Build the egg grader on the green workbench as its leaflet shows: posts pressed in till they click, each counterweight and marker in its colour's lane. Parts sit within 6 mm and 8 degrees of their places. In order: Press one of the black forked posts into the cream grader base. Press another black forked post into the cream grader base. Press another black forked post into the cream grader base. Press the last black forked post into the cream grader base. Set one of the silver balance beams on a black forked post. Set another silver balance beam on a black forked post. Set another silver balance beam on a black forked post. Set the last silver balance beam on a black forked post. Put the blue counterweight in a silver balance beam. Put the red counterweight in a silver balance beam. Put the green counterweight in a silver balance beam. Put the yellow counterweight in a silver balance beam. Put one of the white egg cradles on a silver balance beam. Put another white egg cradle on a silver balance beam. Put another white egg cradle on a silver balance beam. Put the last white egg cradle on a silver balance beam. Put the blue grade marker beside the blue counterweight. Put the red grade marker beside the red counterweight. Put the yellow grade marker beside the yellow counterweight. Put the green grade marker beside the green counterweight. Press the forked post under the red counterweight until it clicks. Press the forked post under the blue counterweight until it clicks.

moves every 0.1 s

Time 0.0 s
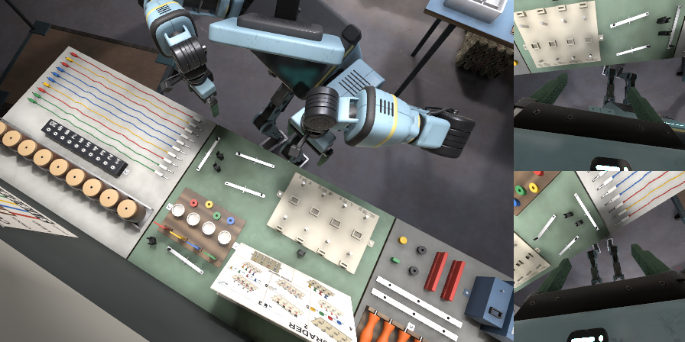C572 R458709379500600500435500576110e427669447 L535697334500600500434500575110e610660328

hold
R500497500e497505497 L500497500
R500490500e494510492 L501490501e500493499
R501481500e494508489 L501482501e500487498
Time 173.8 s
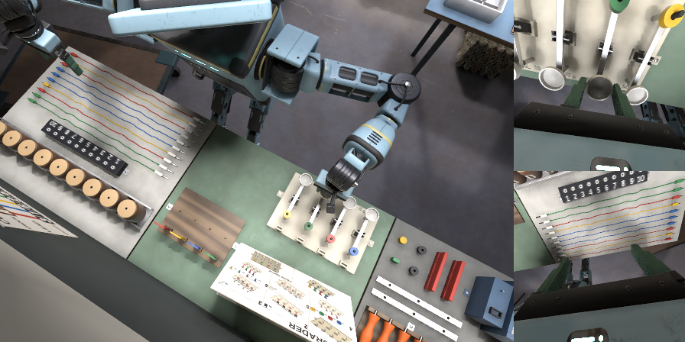C572 R358687397500600500412500548110e333668461 L560753315500600501413500550047e606695377

L507505512
L505507509
L502507503
L500508500
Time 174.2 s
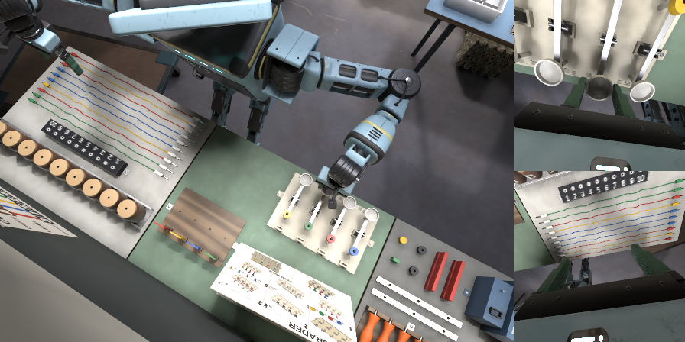C572 R358687397500600500412500548110e333668461 L562756319500600501413500549047e607695381

L500509500
L500509500
L500508500
hold
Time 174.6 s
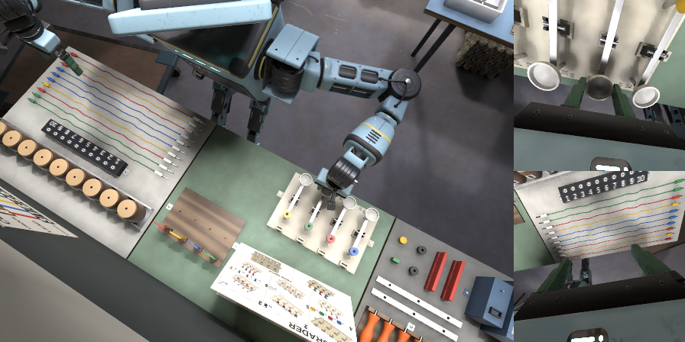C572 R358687397500600500412500548110e333668461 L562760319500600501413500549047e607695381

L500501500
hold
hold
L500501500501500500511
hold
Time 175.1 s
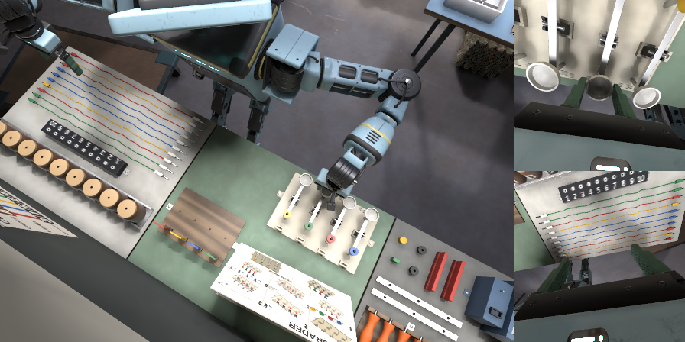C572 R358687397500600500412500548110e333668461 L562760319500600501413500549047e607695380

L500500500500500500500
hold
L500494500e499504500
L499484499e500504501
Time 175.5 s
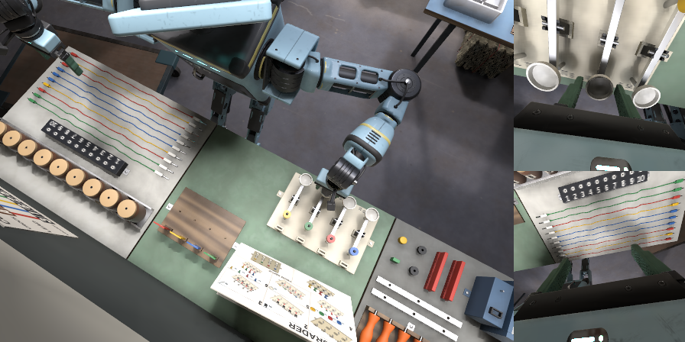C572 R358687397500600500412500548110e333668461 L562759319500600501413500549058e607695381

L490478496
L476477490
L463480485
L453483480
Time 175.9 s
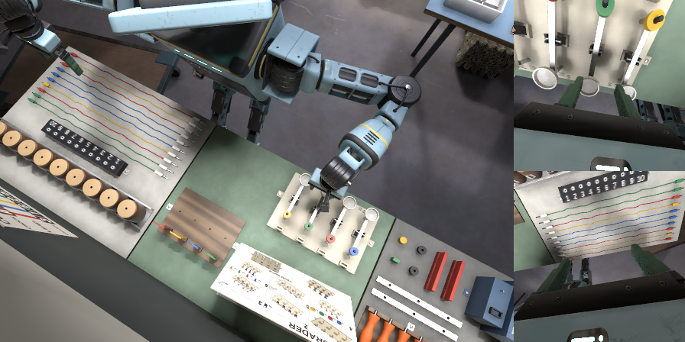C572 R358687397500600500412500548110e333668461 L553750315501600501413500550058e605694371

L449487478
L447490478
L447491479500500501500
L446493478
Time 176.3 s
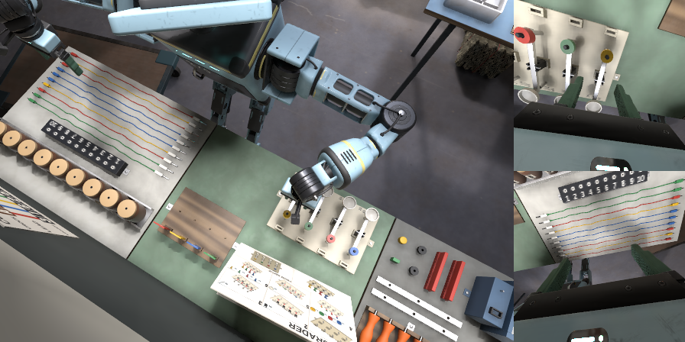C572 R358687397500600500412500548110e333668461 L530745305501600501413500549058e594690348

L446494478
L445495478e459487456
L446495478
L447495478
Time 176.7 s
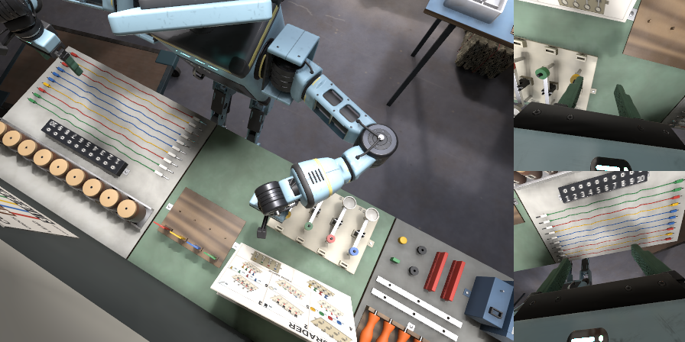C572 R358687397500600500412500548110e333668461 L507742296501600501413500549058e576685329

L447497478
L447497478
L446497478e447493476
L447498478499500500500
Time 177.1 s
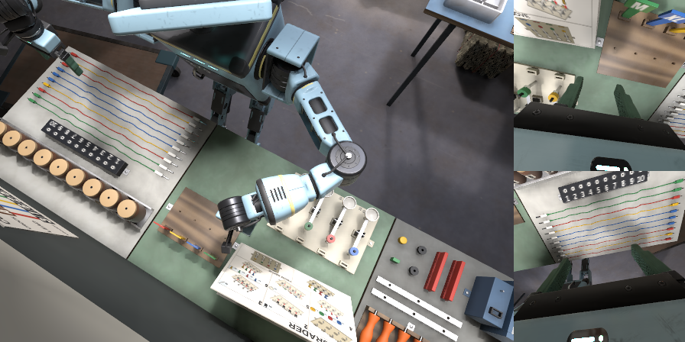C572 R358687397500600500412500548110e333668461 L486741287500600501413500549058e554682316

L447498478
L447500478
L449503478
L453505480
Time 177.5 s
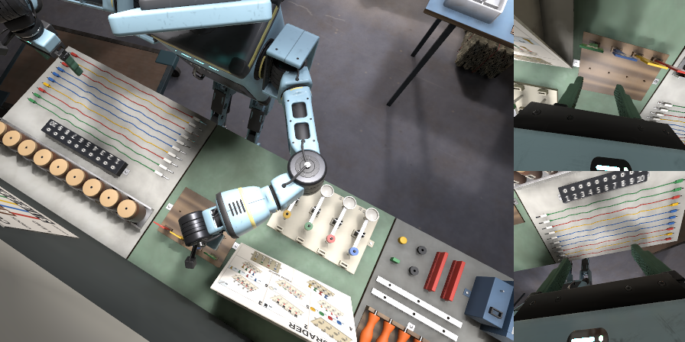C572 R358687397500600500412500548110e333668461 L460741277501600501413500549058e529683311

L463508484e454503500
L475512489
L487510493
hold
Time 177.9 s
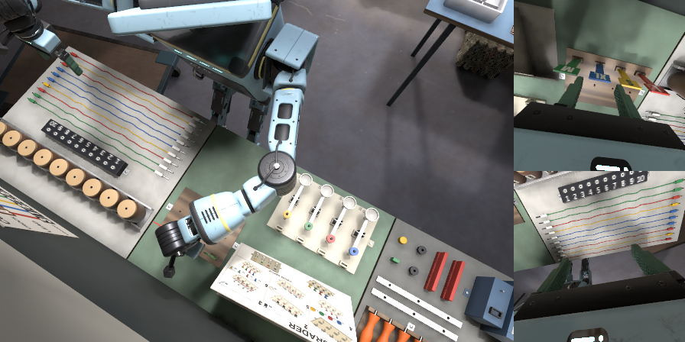C572 R357687397500600500412500548110e333668461 L448745272501600501413500549058e514685311

hold
hold
hold
L500510499
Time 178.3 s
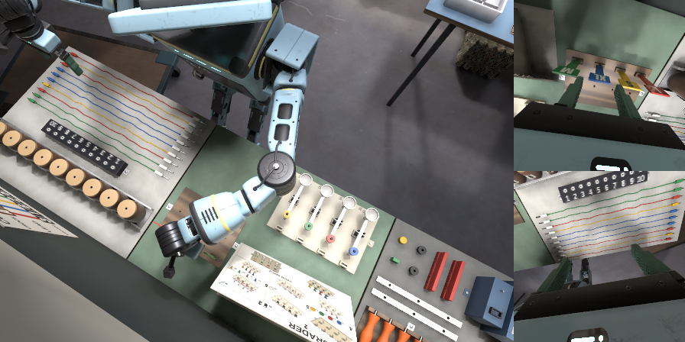C572 R358687397500600500412500548110e333668461 L448745272501600500413500549058e514685311

L500519499
L500520500
L500515500
L500510500
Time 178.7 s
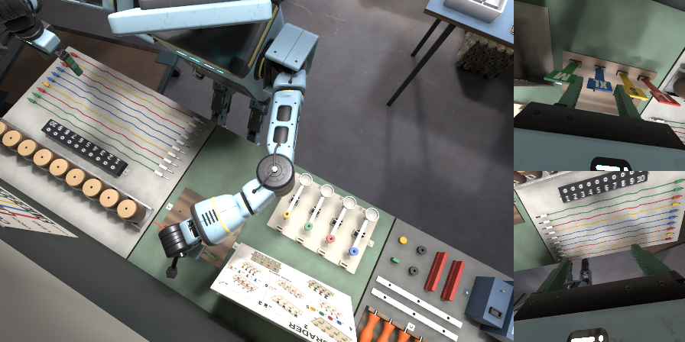C572 R358687397500600500412500548110e333668461 L448752271501600500413500549058e513689311

L500506500
hold
L500500500500500500460
L500500500500500500460
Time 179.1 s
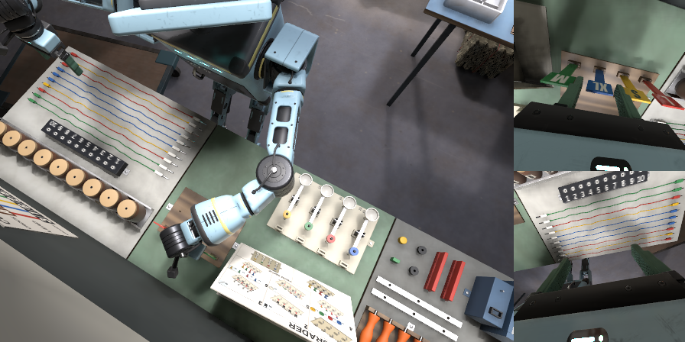C572 R358687397500600500412500548110e333668461 L448754271500600500413500549058e513690311

L500500500500500500460
L501500500500500500460
L501498500500500500490
L501487500500500500490
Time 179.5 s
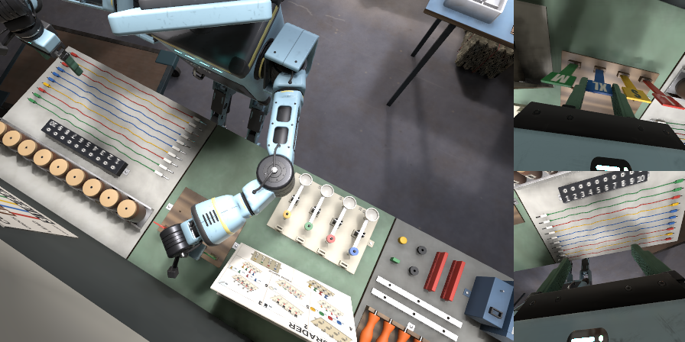C572 R357687397500600500412500548110e333668461 L448754271500600500413500549043e514689311

L503475501500500500490
L516470503
L532472506e534482498
L547479509e551484501
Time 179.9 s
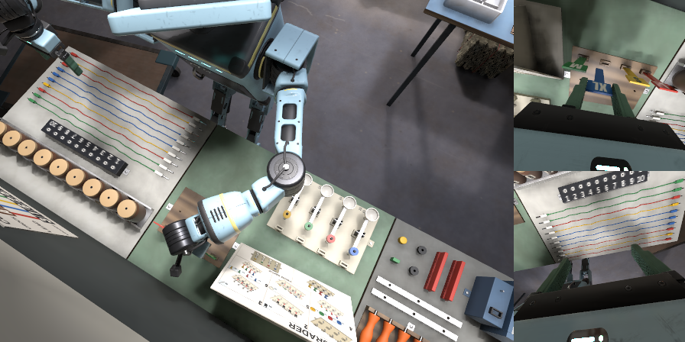C572 R357687397501600500412501548110e333668461 L453744272500600500413500550043e522683310

L556487511
L560494512
L560496511
L562499510
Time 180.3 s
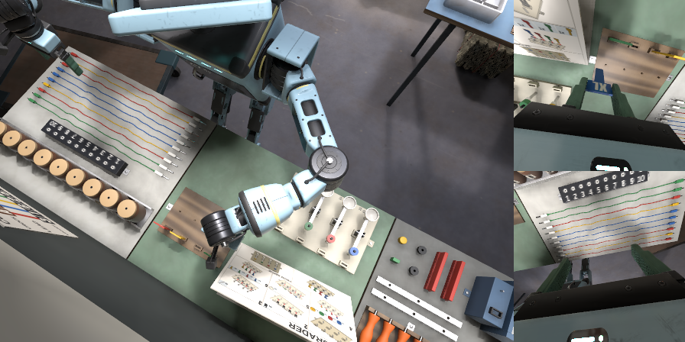C572 R358687397500600500412501548110e333668461 L480739277500600500413500549043e548681314

L563501508e552502520
L563501504e548501523
L562500501
L561500497
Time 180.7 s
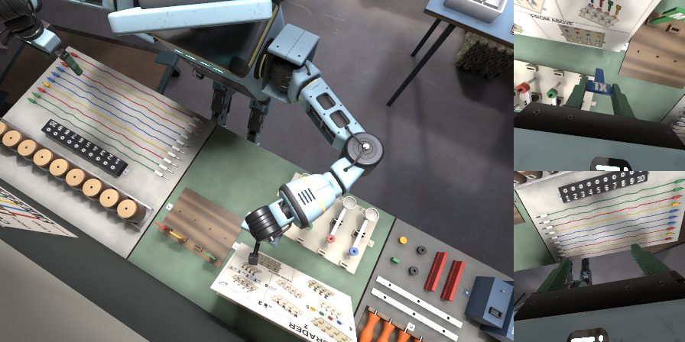C572 R358687397500600500412501548110e333668461 L504739280500600500413500549043e570683324

L562501493
L562501489
L560500486500500499500
L559500483
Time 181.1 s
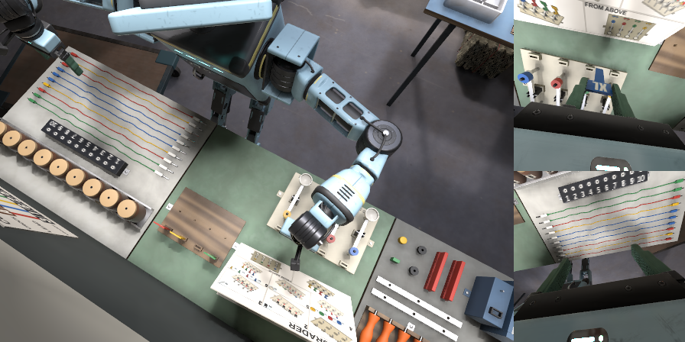C572 R358687397500600500412500548110e333668461 L534739275500600501413500550043e583686334

L559501481
L558503479
L558505479
L552509481
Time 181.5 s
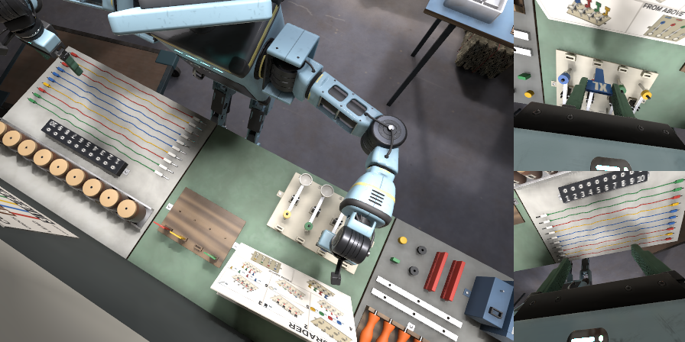C572 R358687397500600500412500548110e333668461 L559740266500600501413499550043e586688338

L544513484
L529517489
L513518494e498499496
L503513498
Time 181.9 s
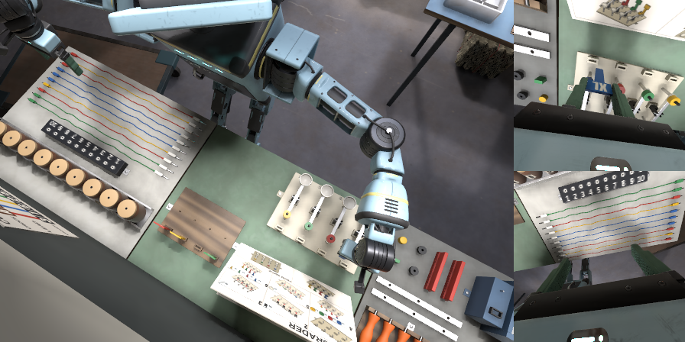C572 R358687397500600500412500548110e333668461 L573747262500600501413500550043e586688337

L500503499
hold
hold
L504501493500501500500
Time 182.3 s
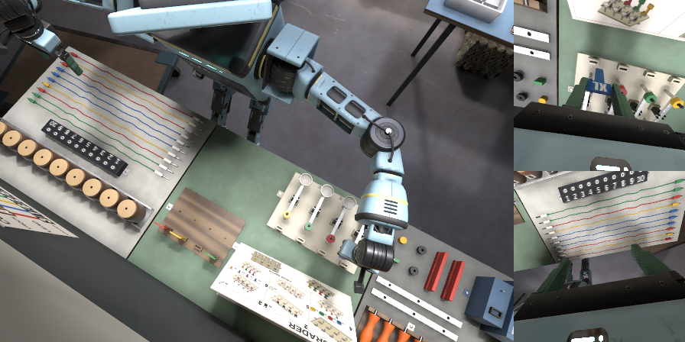C572 R358687397500600500412500548110e333668461 L573748261500600501413500549043e586688337

L507501488499502500500
L507501488
L505502491
L502503495
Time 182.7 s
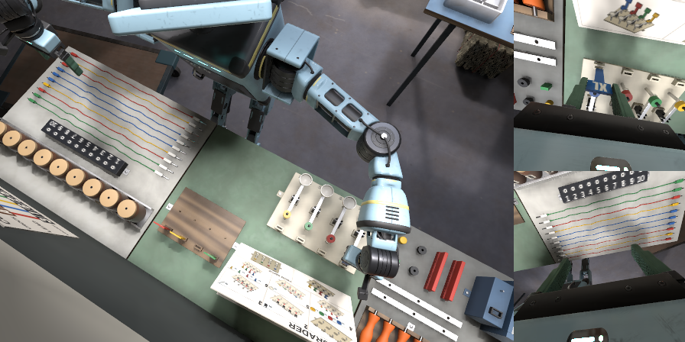C572 R358687397500600500412500548110e333668461 L576748257500600500414500551043e582688334

L500504497
L498503497
L497503496
L499504498
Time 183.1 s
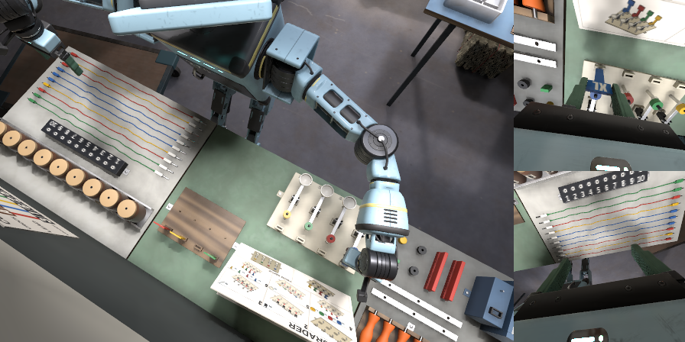C572 R358687397500600500412500548110e333668461 L575750256501600501414500551043e580688332

L500507500
L501508501
L500508501
L500505500
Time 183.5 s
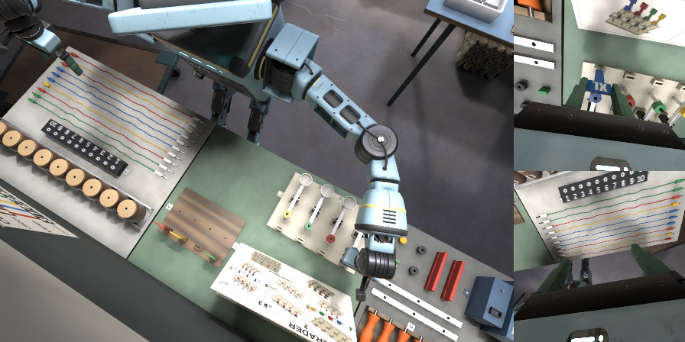C572 R358687397500600500412500548110e333668461 L575753256500600500414500551043e581689333

hold
hold
L500500500500500500513
hold
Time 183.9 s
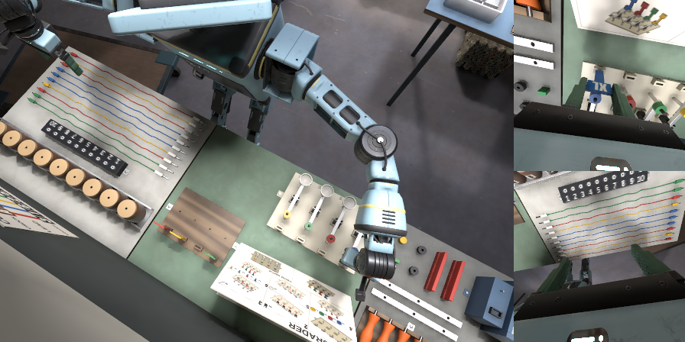C572 R357687397500600500412500548110e333668461 L575753256500600500414500551051e581689332

hold
hold
L500498500
L500488500
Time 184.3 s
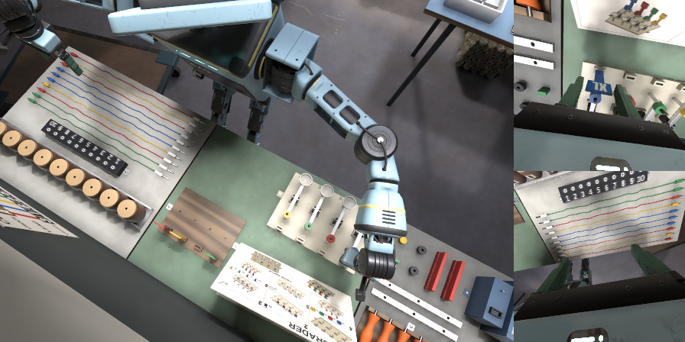C572 R358687397500600500412500548110e333668461 L575753256500600500414500551056e581689332

L498477501
L490473502
L479474504
L464478507
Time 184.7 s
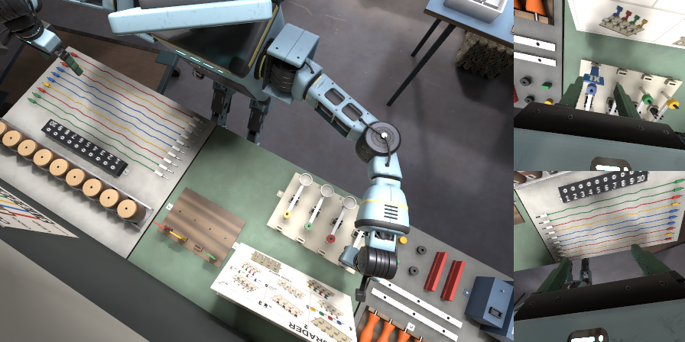C572 R358687397500600500412500548110e333668461 L571743257500600500414500551056e582687333

L451482509
L443486511e495493495
L442490512
L442493512
